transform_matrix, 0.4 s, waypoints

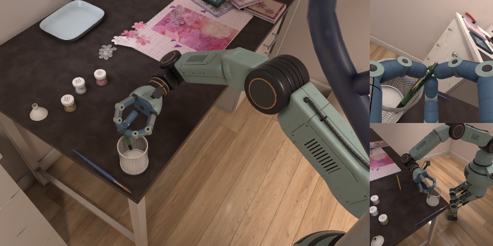R 374 495 996, -69 70 -17, 71 70 1, 9, tips 0 -15 132, 11 6 131, -10 5 131. Camera -98 486 1685, 56 -19 -81, -22 -97 8
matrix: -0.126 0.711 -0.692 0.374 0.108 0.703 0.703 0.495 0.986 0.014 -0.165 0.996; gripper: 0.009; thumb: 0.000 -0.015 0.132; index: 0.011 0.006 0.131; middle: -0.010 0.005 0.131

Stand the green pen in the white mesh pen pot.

matrix: -0.127 0.711 -0.691 0.374 0.110 0.703 0.703 0.495 0.986 0.014 -0.168 0.992; gripper: 0.000; thumb: 0.000 -0.010 0.129; index: 0.009 0.002 0.130; middle: -0.008 0.001 0.129
